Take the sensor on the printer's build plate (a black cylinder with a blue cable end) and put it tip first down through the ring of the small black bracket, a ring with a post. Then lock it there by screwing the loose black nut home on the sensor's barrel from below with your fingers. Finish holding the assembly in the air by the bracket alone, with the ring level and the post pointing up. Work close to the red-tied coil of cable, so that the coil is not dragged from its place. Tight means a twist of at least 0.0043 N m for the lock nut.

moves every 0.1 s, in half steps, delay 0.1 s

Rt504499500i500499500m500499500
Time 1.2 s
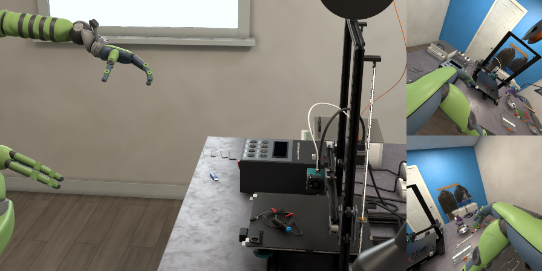C521 R409654580573561531554477419118t515472641i523610644m506610644e263619611 L439646737523548415406486467118t515527641i523390644m506390644e307618790

Rt513499500i500487502m500484501
Rt513499499i501484502
Rt513499499i501484502m500484500
Rt513500499i500486500m500485499
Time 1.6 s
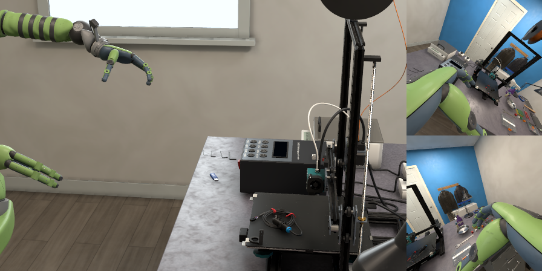C521 R409654580573561531554477419108t530471640i524594646m506594645e263619611 L439646737523548415406486467118t515527641i523390644m506390644e307618790

Rt513500498i499489499m500486499
Rt513499498i499492499
Rt513499497i500494498
Rt513500497
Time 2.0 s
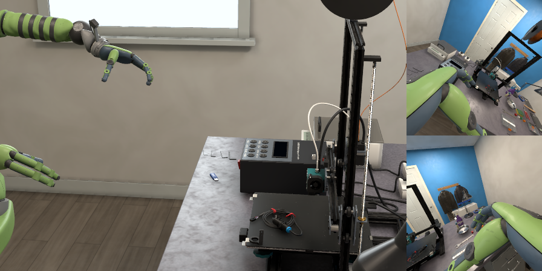C521 R409654580573561531554477419096t547470637i523581645m506580644e263619611 L439646737523548415406486467118t515527641i523390644m506390644e307618790

Rt513501497i500498499
Rt513501496
Rt513501495
Rt512501495
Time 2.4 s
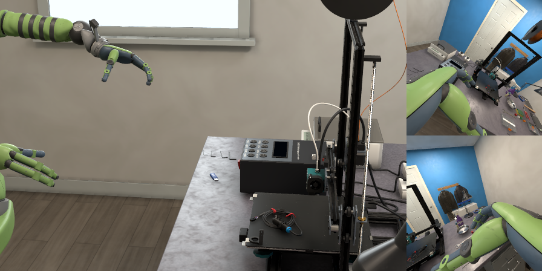C521 R409654580573561531554477419094t565471632i523579644m506580644e263619611 L439646737523548415406486467118t515527641i523390644m506390644e307618790

Rt512502495
Rt512502495
Rt503500499
Rt502500499
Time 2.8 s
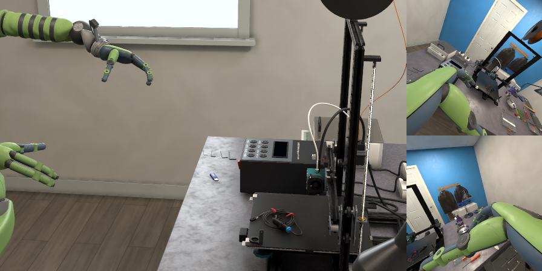C521 R409654580573561531554477419092t578473627i523579644m506580644e263619611 L439646737523548415406486467118t515527641i523390644m506390644e307618790

Rt502500498e505496512
Rt502500499
Rt502500498e508492522
R498498501t502500498 L498498501
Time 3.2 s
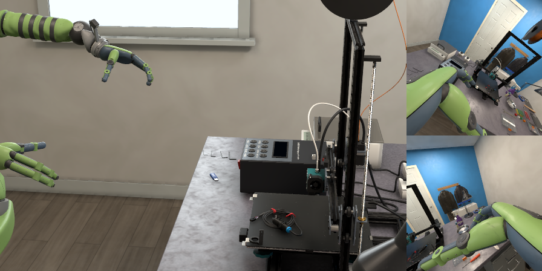C521 R409654580573561531554477419092t580473625i523579644m506580644e264618612 L439646737523548415406486467118t515527641i523390644m506390644e307618790

Re508492522
Rt502500499
R505502503t502500499e513492515
R516506510497498500500t502500499e518492506
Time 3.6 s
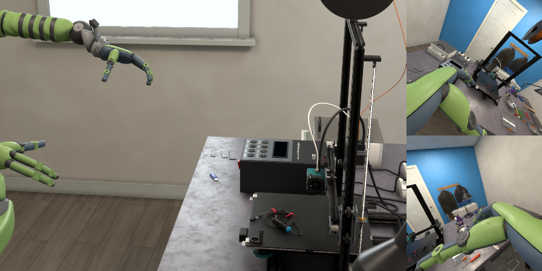C521 R409654580573561531554477419092t583472623i523579644m506580644e265617615 L439646737523548415406486467118t515527641i523390644m506390644e307618790

R538514523492494499500t502500498
R562520537484492500500t502500498
R585528552480490498500t502500498
R601534562477488498500t502500498
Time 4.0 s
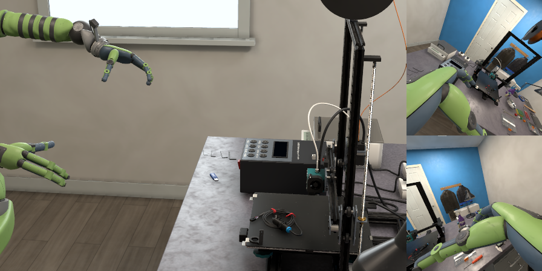C521 R418657585572563529557471423092t585472621i523579644m506580644e273615615 L439646737523548415407486467118t515527641i523390644m506390644e307618790

R607538567475486498500t502500498
R609540569475486498500t502500498
R609538569475486498500t502500498e605494470
R609538569476486496500t502500498e604506440
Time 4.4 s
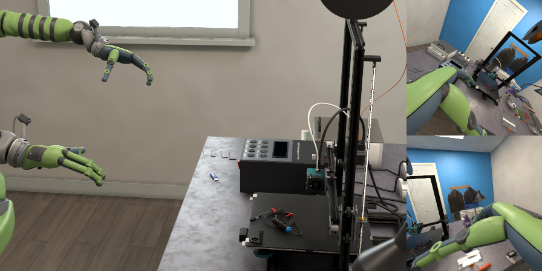C521 R438665597570567525563459434093t588472618i523579644m506580644e290612613 L439646737523548415407486467118t515527641i523390644m506390644e307618790

R609536569476486496500t502500498
R609538569475486498500t502500498
R610538570475486498500t502500498e620560372
R611538572473486499500t502500498e633570388
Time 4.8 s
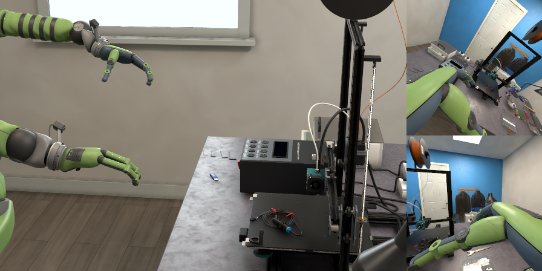C521 R456671608569569521567450446093t591472615i523579644m506580644e308618595 L439646737523548415407486467118t515527641i523390644m506390644e307618790

R612540573473486499500t502500498
R614542575473486499500t502500498
R612542573475486498500t502500498 L497498500
R612540573475484498500t502500498
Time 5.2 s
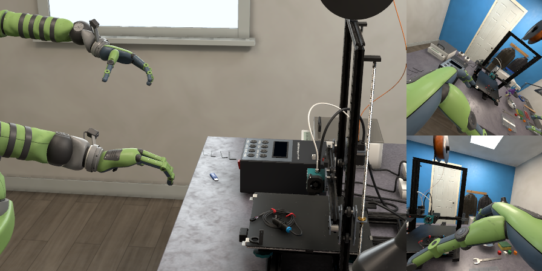C521 R475678620567572516571443459093t593472612i523579644m506580644e331629584 L439646737523548415407486467118t515527641i523390644m506390644e307618790

R611540572475484498500t502500498
R611538572475484498500t502500498e629570515
R611540572475486498500t502500498e624572527
R611540572473486496500t502500498e620572538
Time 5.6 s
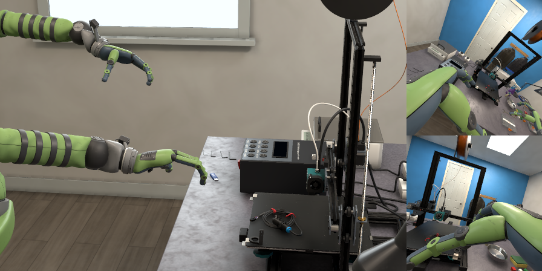C521 R494685631566574511574438475093t596472610i523579644m506580644e353641585 L439646737523548415407486467118t515527641i523390644m506390644e307618790

R611540572473486496500t502500498e614570553
R611538572473486496500t502500498e609570563
R613538570475486498500t502500498
R611540569475486498500t502500498
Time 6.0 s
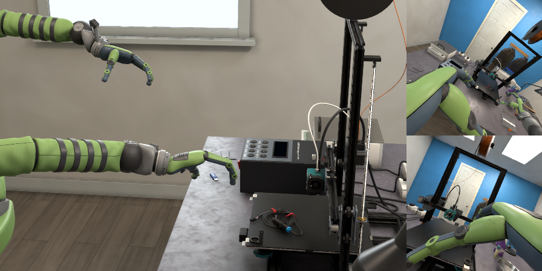C521 R511692641566575506575435488093t598472608i523579644m506580644e371652595 L439646737523548415407486467118t515527641i523390644m506390644e307618790

R612544566477490498500t502500498
R611552559483494498500t502500498
R608558549490500500500t502500498
R600560536494504502500t502500498
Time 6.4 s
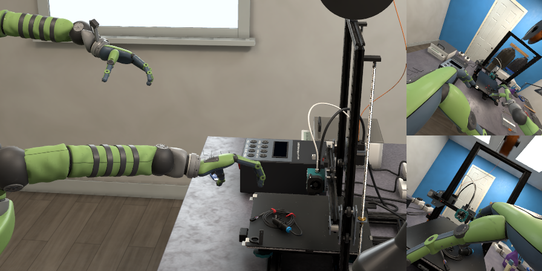C521 R529701652565576501576435499092t601472605i523579644m506580644e386665612 L439646737523548415407486467118t515527641i523390644m506390644e307618790

R584552526497508503500t502500498 L497498500
R562540519t502500498
R539524509502506499500t502500498
R520510502t502500498
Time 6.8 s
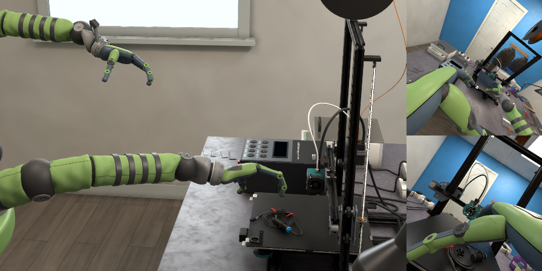C521 R542710656564577497577436497092t604472603i523579644m506580644e394679628 L439646737523548415407486467118t515527641i523390644m506390644e307618790

Rt502500498
Rt502500498
Rt502500498
R499496498500500500500t502500498
Rt502500498
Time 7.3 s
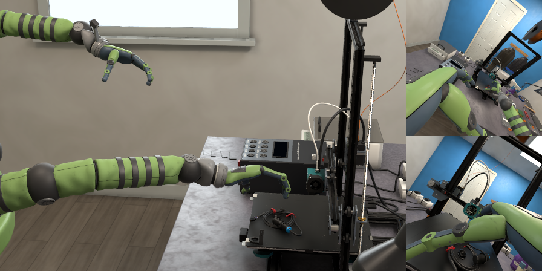C521 R543710656564577497576436496092t606473600i523579644m506580644e395682630 L439646737523548415407486467118t515527641i523390644m506390644e307618790

Rt502500498
Rt502500498
R496498498t502500498
R496506498t502500498
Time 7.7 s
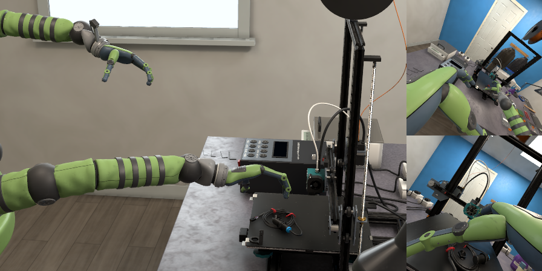C521 R543710656564577497577436496092t609473597i523579644m506580644e395682630 L439646737523548415407486467118t515527641i523390644m506390644e307618790

R497516497t502500498
R499534498t502500498
R499548498t502500498
R496554498t502500498
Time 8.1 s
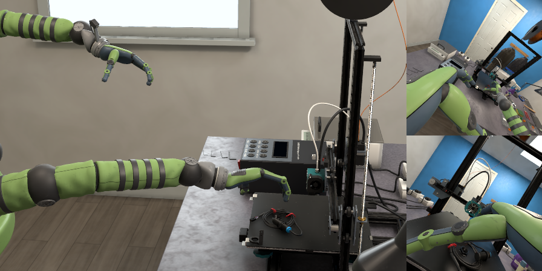C521 R543714656564577497577436496092t612473595i523579644m506580644e395683630 L439646737523548415406486467118t515527641i523390644m506390644e307618790

R496550498t502500498
R496540498t502500498e505522491
R496530498t502500498
R497516497t502500498
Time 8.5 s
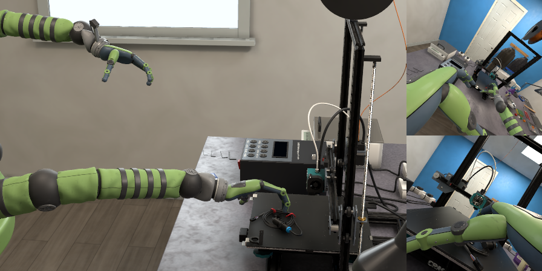C521 R543722655564577497577436496092t615473592i523579644m506580644e396686628 L439646737523548415406486467118t515527641i523390644m506390644e307618790

R497506500499500498500t502500498
R497500500t502500498
Rt502501498
Rt502502499
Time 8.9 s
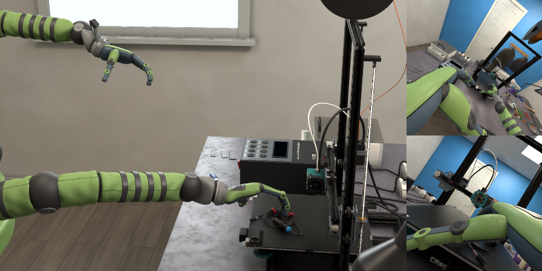C521 R543723656565576497576435497091t618474589i523579644m506580644e396687628 L439646737523548415406486467118t515527641i523390644m506390644e307618790

Rt502502499
Rt502502499
Rt502502499
R496496498t502502499
Rt502502499
Rt502503499
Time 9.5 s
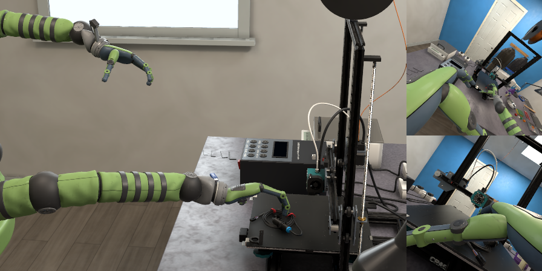C521 R542723655565576497576435497087t621477588i523579644m506580644e396686628 L439646737523548415406486467118t515527641i523390644m506390644e307618790

R496496498t502503499
Rt502503499
Rt502502499
Rt502502499
